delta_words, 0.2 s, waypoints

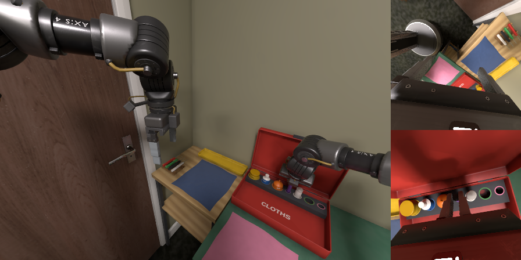R 446 511 493, 35 82 45, 78 0 -62, 14. L -90 249 374, 0 100 0, 22 0 98, 110. Base. Camera 612, 0 45 89, 100 0 0

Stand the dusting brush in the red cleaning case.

R down 5 tipaway 0 close 3 L right 0 B500500500
